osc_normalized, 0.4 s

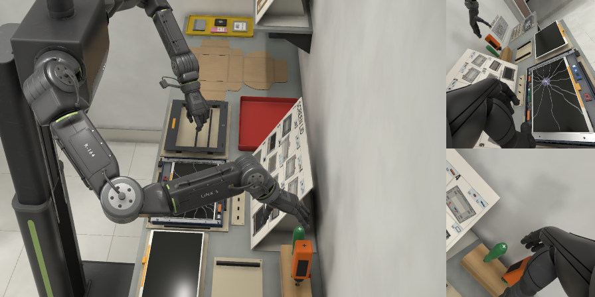R 625 -274 253, -1 1 -100, 99 15 -1, 81, tips 12 -10 103, 18 89 104, 3 89 105, -10 90 102, -24 87 86. L 356 200 168, 0 0 -100, -51 86 0, 20, tips 14 -17 90, 14 -62 92, 5 -37 62, -8 -33 56, -18 -33 50. Base. Camera 510 -1317 1340, -3 77 -64, 100 5 2

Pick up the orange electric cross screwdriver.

[0.183, -0.230, 0.014, 0.005, -0.001, -0.108, -1.00, 0.000, 0.000, 0.000, 0.000, 0.000, 0.000, 0.000, 0.000, 0.000, 0.000, 0.000, 0.000, 0.000, 0.000, 0.000, 0.000, 0.000, 0.000, 0.000, 0.000, 0.000, 0.50, 0.000, 0.000, 0.000, 0.000, 0.000, 0.000, 0.000, 0.000, 0.000, 0.000, 0.000, 0.000, 0.000, 0.000, 0.000, 0.000, 0.000, 0.000]
